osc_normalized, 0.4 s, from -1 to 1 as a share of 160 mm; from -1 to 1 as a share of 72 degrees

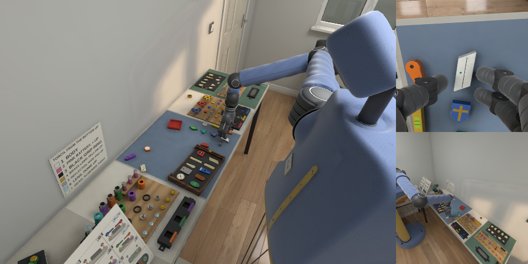R 310 -771 877, 1 0 -100, 40 92 0, 35, tips 0 -30 177, 15 28 178, -15 28 178. Base. Camera 383 504 1901, 6 -77 -63, -99 -14 7

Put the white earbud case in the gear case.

[0.006, 0.004, -0.023, 0.000, 0.000, 0.000, 0.53, 0.000, 0.000, 0.000, 0.000, 0.000, 0.000, 0.000, 0.000, 0.000, 0.000, 0.000, 0.000]
